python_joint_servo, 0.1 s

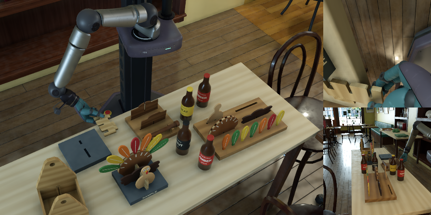R joints 64 70 -5 78 47 77 23, 377 -305 3, 52 86 0, 0 0 -100, 7, tips 15 36 125, 24 57 126, 6 58 125, -10 40 66, -21 39 60. Torso joints 621. Base. Camera 1608 -523 1401, -63 26 -73, 33 94 5
arm.servo_j([1.115, 1.226, -0.094, 1.367, 0.817, 1.343, 0.405])
arm.gripper.move(0.007)
arm.move_thumb(0.015, 0.036, 0.125)
arm.move_index(0.024, 0.057, 0.126)
arm.move_middle(0.006, 0.058, 0.125)
arm.move_ring(-0.010, 0.040, 0.066)
arm.move_little(-0.021, 0.039, 0.060)
torso.move(0.621)
base.move(0.000, 0.000, 0.000)

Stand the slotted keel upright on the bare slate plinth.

arm.gripper.move(0.000)
arm.move_thumb(0.015, 0.035, 0.124)
arm.move_index(0.024, 0.054, 0.125)
arm.move_middle(0.006, 0.054, 0.125)
